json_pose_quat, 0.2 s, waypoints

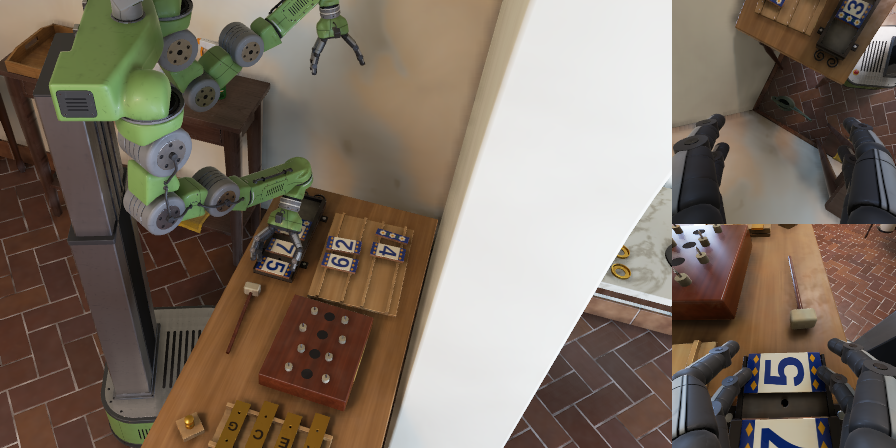R 340 -88 851, -27 -66 -70, -92 38 0, 99, tips 18 -57 147, 18 57 147, -18 48 148, -18 -48 148. L 547 427 1162, 19 -17 -97, -98 -9 -18, 126, tips 18 74 147, 18 -74 147, -18 -74 147, -18 74 147. Base. Camera 268 -1269 2209, 14 69 -71, 99 -11 8
{"right": {"position": [0.340, -0.088, 0.851], "rotation": [0.321, 0.512, -0.768, 0.213], "gripper": 0.099, "thumb": [0.018, -0.057, 0.147], "index": [0.018, 0.057, 0.147], "middle": [-0.018, 0.048, 0.148], "ring": [-0.018, -0.048, 0.148]}, "left": {"position": [0.547, 0.427, 1.162], "rotation": [0.002, -0.726, 0.676, -0.128], "gripper": 0.126, "thumb": [0.018, 0.074, 0.147], "index": [0.018, -0.074, 0.147], "middle": [-0.018, -0.074, 0.147], "ring": [-0.018, 0.074, 0.147]}, "base": [0.000, 0.000, 0.000]}

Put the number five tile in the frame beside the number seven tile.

{"right": {"position": [0.352, -0.059, 0.849], "rotation": [0.320, 0.514, -0.768, 0.211], "gripper": 0.098, "middle": [-0.018, 0.026, 0.147], "ring": [-0.018, -0.026, 0.147]}, "left": {"position": [0.547, 0.426, 1.162], "rotation": [0.000, -0.725, 0.677, -0.129]}}
